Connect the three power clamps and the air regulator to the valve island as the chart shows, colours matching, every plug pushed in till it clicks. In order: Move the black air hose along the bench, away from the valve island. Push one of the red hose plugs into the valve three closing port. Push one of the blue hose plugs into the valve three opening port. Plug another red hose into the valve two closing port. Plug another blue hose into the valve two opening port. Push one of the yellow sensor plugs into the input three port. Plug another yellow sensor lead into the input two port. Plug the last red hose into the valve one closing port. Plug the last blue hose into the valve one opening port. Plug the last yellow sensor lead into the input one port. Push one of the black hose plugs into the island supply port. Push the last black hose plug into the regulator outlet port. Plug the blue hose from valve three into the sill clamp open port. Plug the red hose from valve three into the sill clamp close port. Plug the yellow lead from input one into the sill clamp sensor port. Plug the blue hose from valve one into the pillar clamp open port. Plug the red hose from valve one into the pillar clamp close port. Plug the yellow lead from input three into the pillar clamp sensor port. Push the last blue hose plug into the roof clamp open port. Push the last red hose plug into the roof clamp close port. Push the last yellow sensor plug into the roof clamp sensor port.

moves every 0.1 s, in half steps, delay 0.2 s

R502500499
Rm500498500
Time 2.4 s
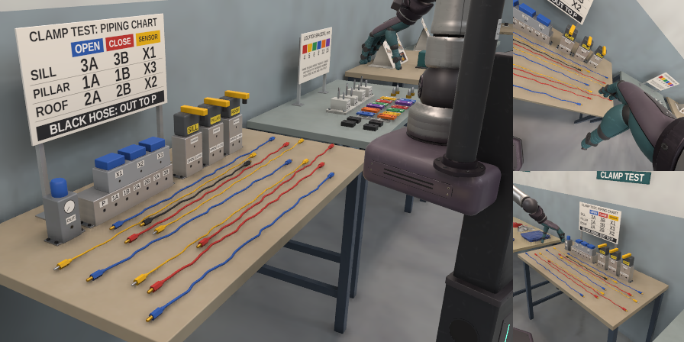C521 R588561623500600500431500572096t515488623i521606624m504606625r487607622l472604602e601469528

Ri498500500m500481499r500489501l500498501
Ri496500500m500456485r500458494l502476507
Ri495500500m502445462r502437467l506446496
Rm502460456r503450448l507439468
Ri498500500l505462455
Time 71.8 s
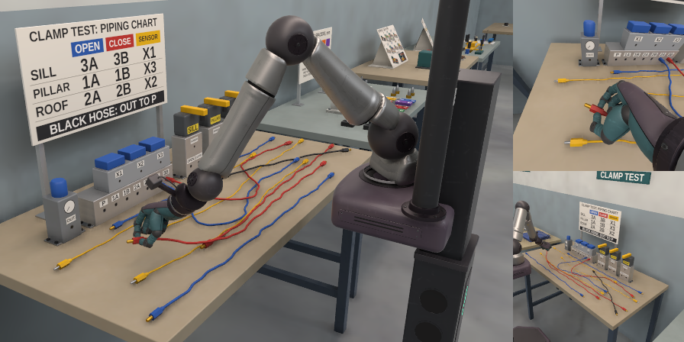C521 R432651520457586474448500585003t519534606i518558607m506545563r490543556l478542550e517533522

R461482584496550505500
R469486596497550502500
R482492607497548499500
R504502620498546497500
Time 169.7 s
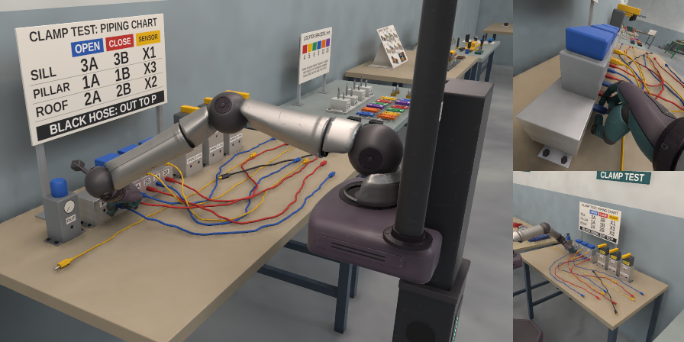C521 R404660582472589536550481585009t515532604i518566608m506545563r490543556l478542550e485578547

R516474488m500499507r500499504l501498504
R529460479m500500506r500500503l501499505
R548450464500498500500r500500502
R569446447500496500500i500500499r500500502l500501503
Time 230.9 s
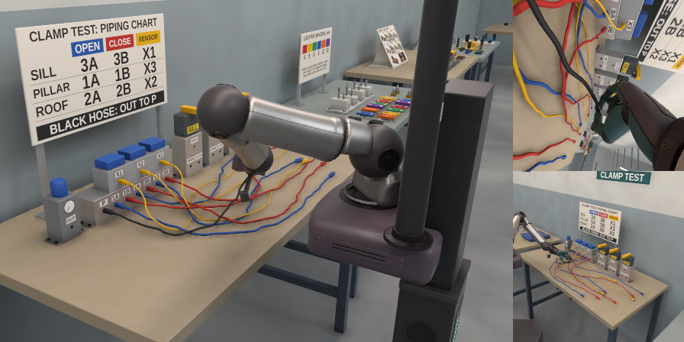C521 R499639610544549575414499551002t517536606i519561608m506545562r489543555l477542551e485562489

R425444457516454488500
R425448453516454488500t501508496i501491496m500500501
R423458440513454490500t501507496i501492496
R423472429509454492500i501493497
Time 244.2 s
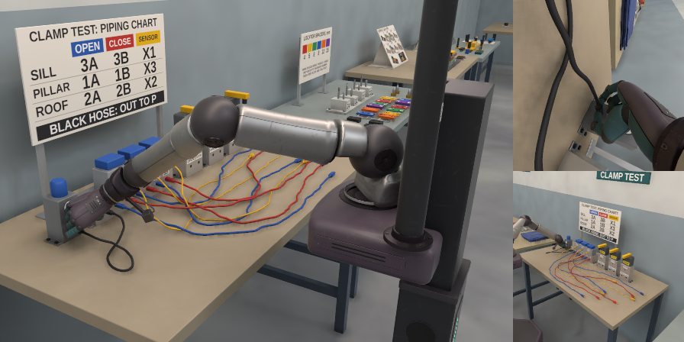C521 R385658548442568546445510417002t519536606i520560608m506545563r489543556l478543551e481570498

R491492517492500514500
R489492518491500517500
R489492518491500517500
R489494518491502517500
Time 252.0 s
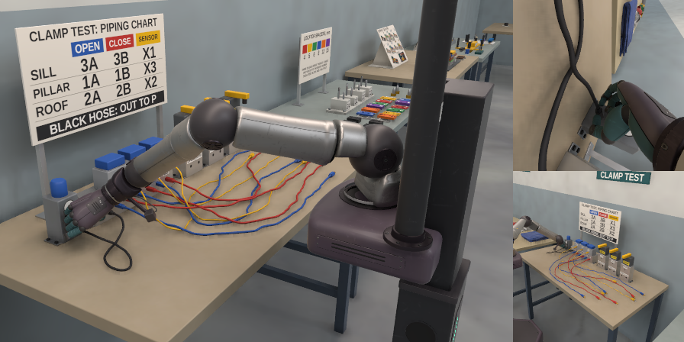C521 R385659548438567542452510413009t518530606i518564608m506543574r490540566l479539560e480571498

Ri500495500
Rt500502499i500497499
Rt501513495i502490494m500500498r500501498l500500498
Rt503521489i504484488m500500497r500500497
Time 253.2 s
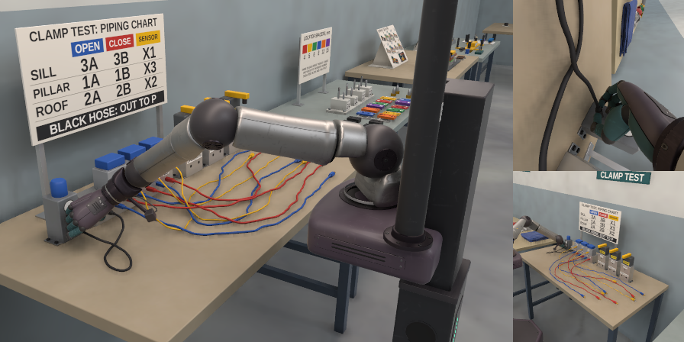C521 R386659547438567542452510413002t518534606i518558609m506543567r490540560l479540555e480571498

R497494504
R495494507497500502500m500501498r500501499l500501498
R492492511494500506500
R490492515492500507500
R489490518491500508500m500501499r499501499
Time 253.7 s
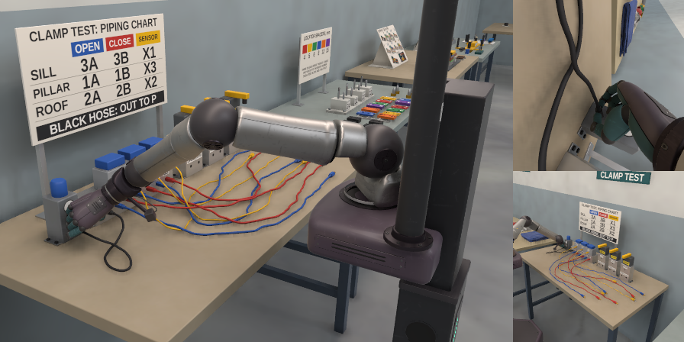C521 R385659547438567542452510413002t518534606i518558608m506544564r490541557l478541552e480571499

R489492518489502509500
R490492519488502511500
R490496519490502510500
R493498520490502510500
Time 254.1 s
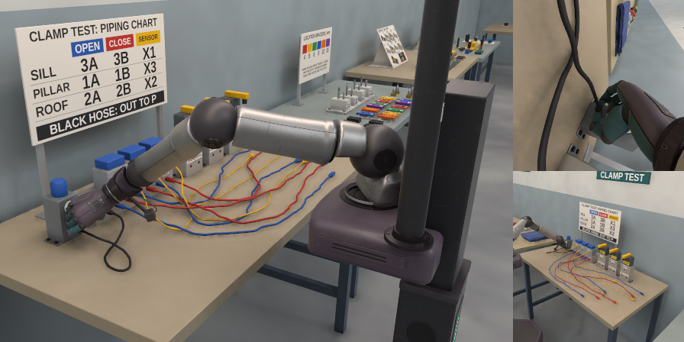C521 R385658548436567538452504412003t520534606i519558608m506545562r490542556l478542551e480571501

R494502522491502508500
R497502520491502508500
R500500521492502507500
R501500522492502507500
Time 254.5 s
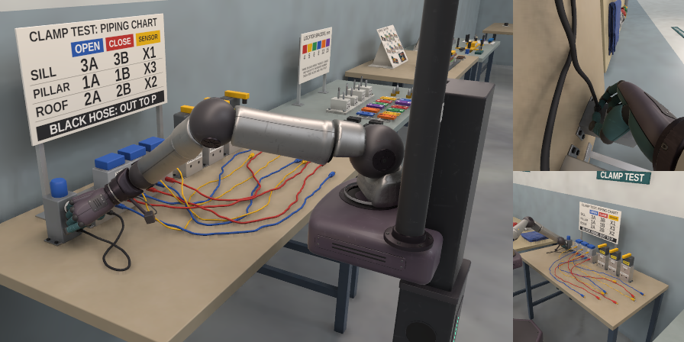C521 R383658549432565534452496413003t521534606i519559608m506545562r490542556l478542551e479572505

R501500522
R502502524
hold
hold
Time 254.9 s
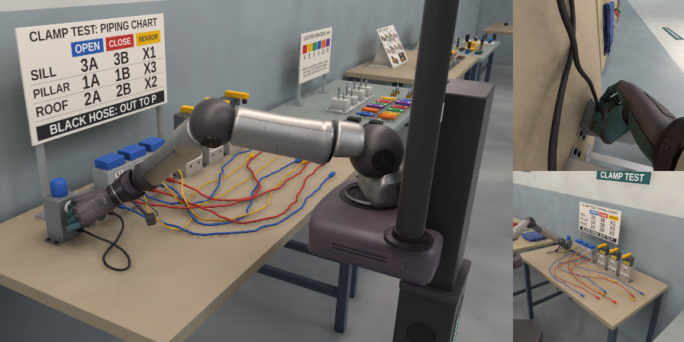C521 R383658549430564531452490413003t520535606i519559608m506545562r490542556l478542551e479573507

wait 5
R501500518500502500500t500511494i502487493
R501500511t500499500i500499500
R501498506500500500500t500497500i500502500
R502498499t500494502i500503500
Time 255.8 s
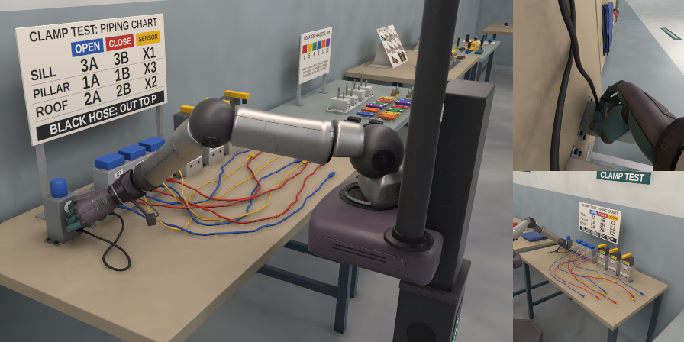C521 R384658549430564530453489413002t520536605i518560608m506545562r490542556l478542551e479573508

Rt500495501i500503500
R504496495t500497500
R505490497i500501500
R508480498t499499500m500499504r500500503l500499503
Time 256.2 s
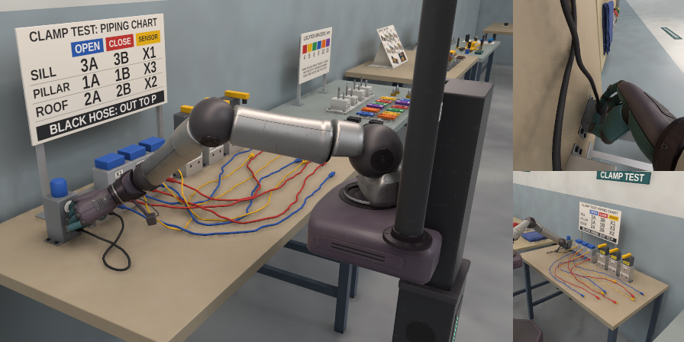C521 R383658550430564531452490413009t520531606i518564608m506545562r490542556l478542551e479573508

R512466498m500498507r500499504
R517452497t498499501m500499508r501497504l501498506
R519446496m500500507r500499505
R518446499m500500505r500500504l500500503
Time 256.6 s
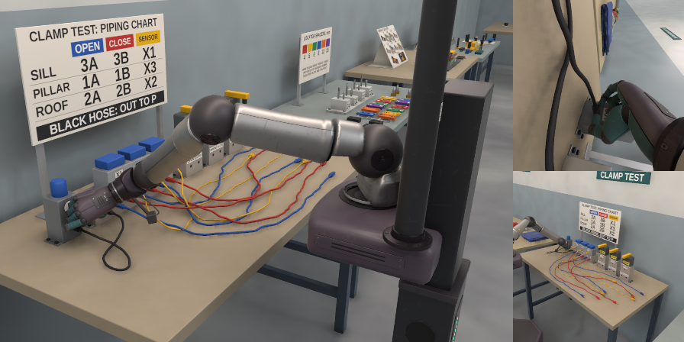C521 R384657549430564530453489413010t520530606i518565608m506544565r490542558l478541552e479571507

R513456499r500501503l500500502
R512470500i500500499r500500502l500500502
R507482501r500500502
Rl501500501
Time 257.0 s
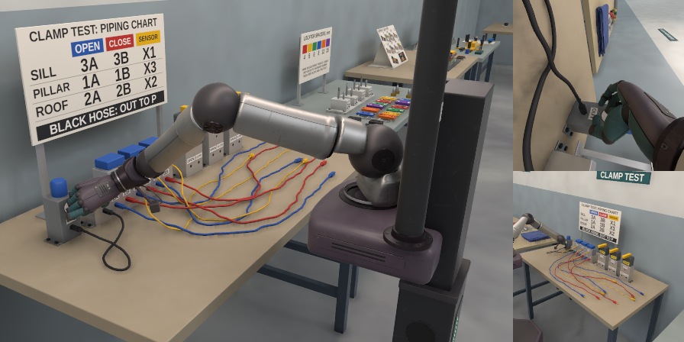C521 R387648548430564530453490413010t518529607i518565608m506543574r490541564l478540558e481564504

Rr500500501
hold
hold
hold
hold
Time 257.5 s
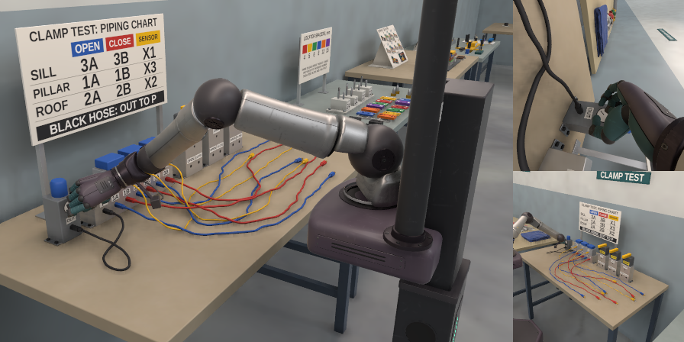C521 R387646548430564530453489413010t518529607i518565607m506543574r490541566l479539559e482562504

R510496497t499499500i499501501
R520494491
R538488481i500501500e510480474
R556482473t500499500e517468465
R578472468e526452456
R598462466
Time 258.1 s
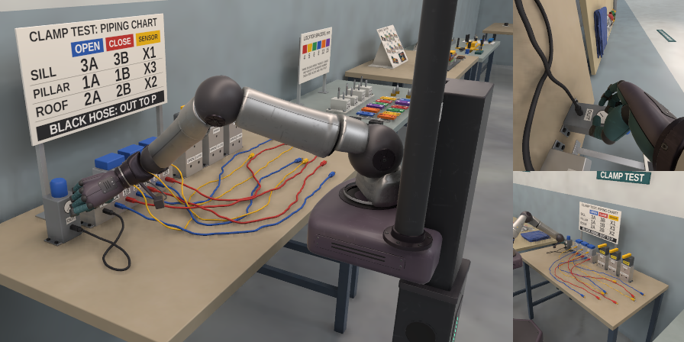C521 R391645546430564530453489413012t517528607i517566608m506543574r490541566l479539559e482560502

R610452468
R617444471
R617440475
R618436477e563420469
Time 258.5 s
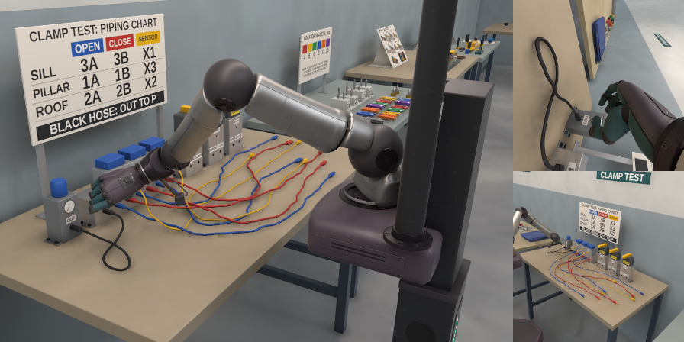C521 R406639541429564530453489413012t517528607i518566608m506543574r490541566l479539559e488551495

R618436477e568422473
R615436481e572424478
R609440482e572428485
R597448485
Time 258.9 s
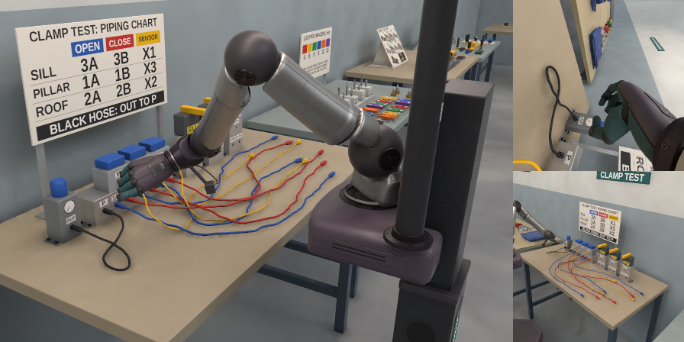C521 R422630538429564531453489413012t517528607i518566608m506543574r490541566l479539559e498537490

R582456486
R565464489
R547474494
R532482496
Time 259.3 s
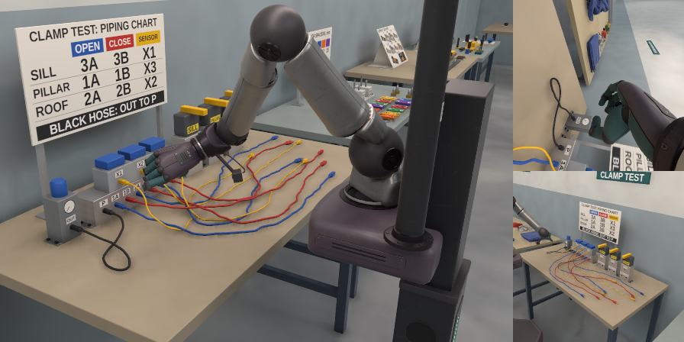C521 R440620534429564531453489413012t517528607i518566608m506543574r490541566l479539559e509526488

R520490498
hold
hold
hold
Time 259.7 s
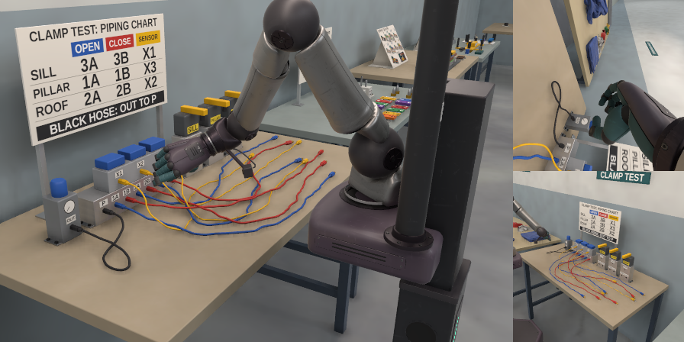C521 R444618533430564530453489413012t517528607i518566608m506543574r490541566l479539559e515521488

B500499500
B500495500
B500488500
B500478500
B499469500
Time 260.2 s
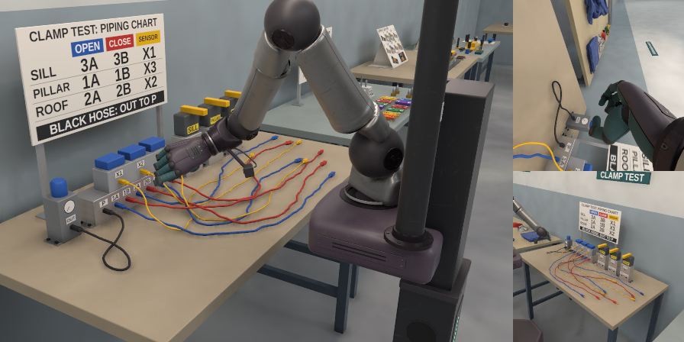C521 R445617534430564530453490413012t517528607i518566608m506543574r490541566l479539559e516521488

B499461500
B499453500
B499446500
B499441501
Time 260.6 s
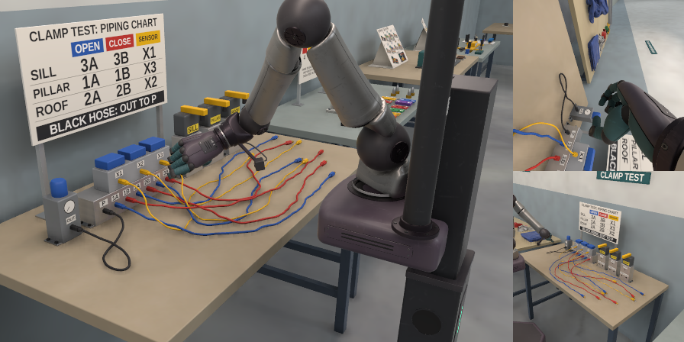C521 R453617546430564531452490413012t517528607i518566608m506543574r490541566l479539559e522521499

R503498501 B499437501
B499432500
B499429500
B499428500
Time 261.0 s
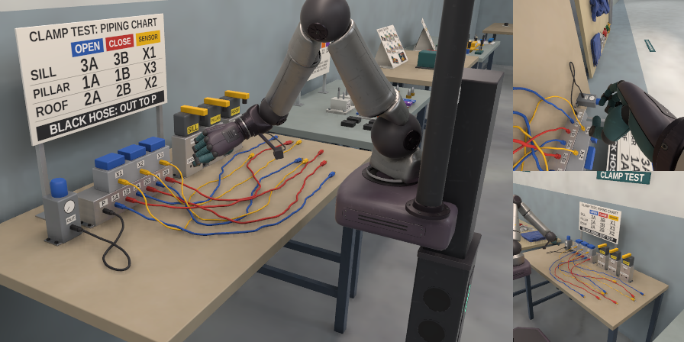C521 R465617568430564530453490413012t517528607i518566608m506543574r490541566l479539559e534521520

B499428500
B498429500
B498431500
B499434500
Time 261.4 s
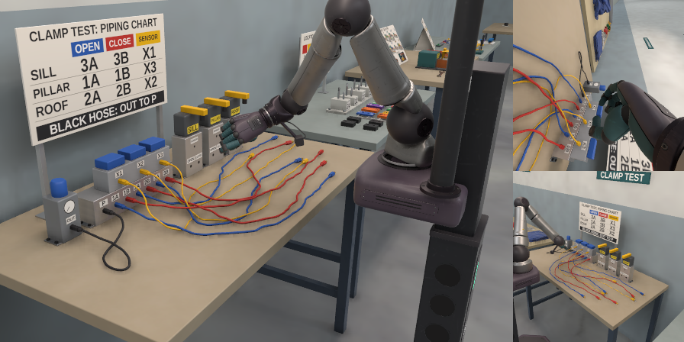C521 R480617594430564530453489413012t517528607i518566608m506543574r490541566l479539559e549521546

B499438500
B499444501
B499451501
B499458500
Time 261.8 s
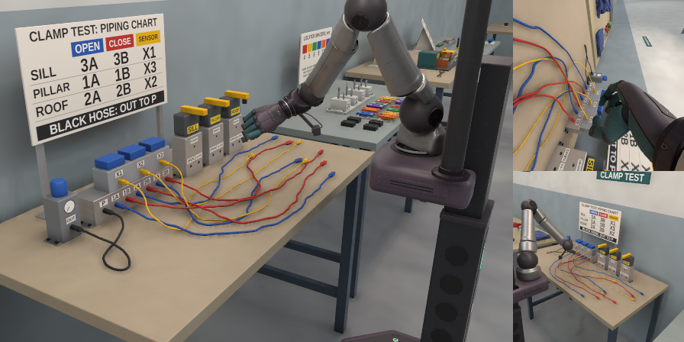C521 R493617615430564530453489413012t517528607i518566608m506543574r490541566l479539559e563521570

B499465500
B500474500
B500483500
B500492500
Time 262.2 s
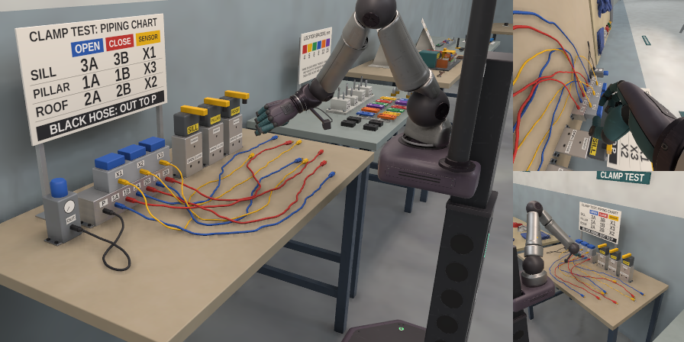C521 R502617631430564530453489412012t517528607i518566608m506543574r490541566l479539559e573521586

hold
hold
hold
hold
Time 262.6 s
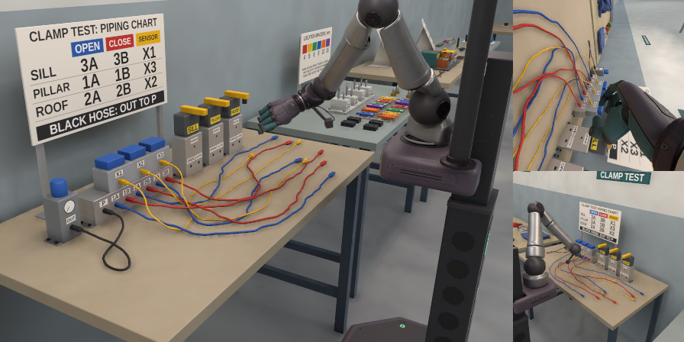C521 R504617635430564530453489412012t517528607i518566608m506543574r490541566l479539559e575521590

hold
R505500504500504500500
R507502508500508500500
R511504516500516500500
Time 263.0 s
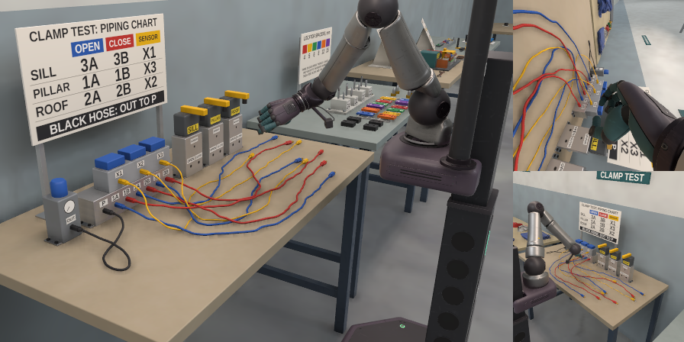C521 R504617635430564530453489412012t517528607i518566608m506543574r490541566l479539559e575521590

R515508526499522498500
R518512536499532498500
R522516543501540497500
R524518546501546497500
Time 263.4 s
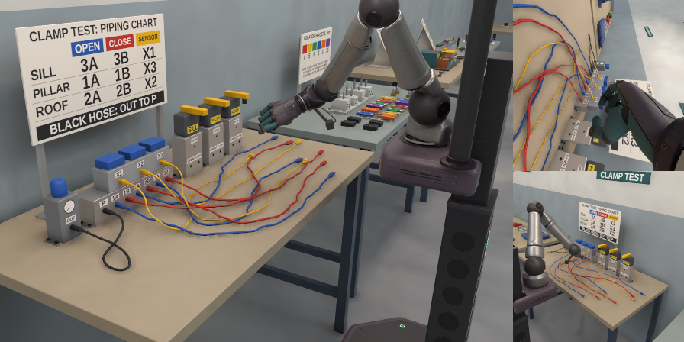C521 R505618637432565535447490416012t517528607i518566608m506543574r490541566l479539559e575521589

R527518549501548497500
R526518550498548497500e500514468
R527518552498548497500e497518465
R526518550501548497500e496520463
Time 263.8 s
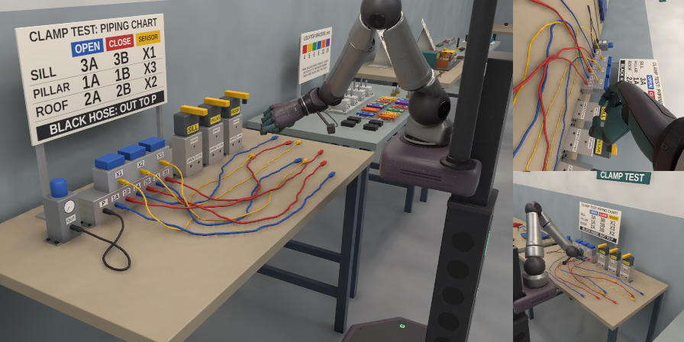C521 R509622646445566552426491433012t517528607i518566608m506543574r490541566l479539559e576521586

R527518552501550497500e496522463
R526518550501550497500e493526463
R527518552500550496500e489530460
R526518550501548497500
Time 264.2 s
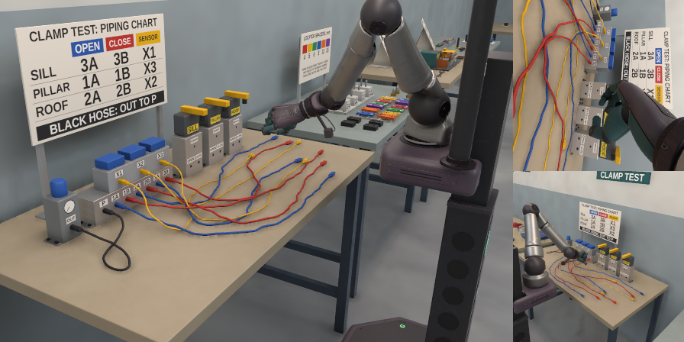C521 R514625655462567564410492456012t517528607i518566608m506543574r490541566l479539559e575524581

R527518552501548497500
R527518552501548497500
R527518552501548497500
R527518552500550496500
